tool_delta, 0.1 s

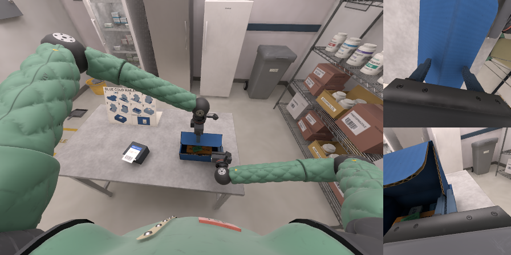R 178 689 446, 9 16 98, 100 0 -9, 2. L 39 594 457, 0 100 -1, -8 -1 -100, 75. Base. Head 0 49. Camera 812, 0 76 65, 100 0 0

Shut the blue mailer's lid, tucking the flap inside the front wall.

R501500500500500500499 L499491522501500500481 B500500500 E501500
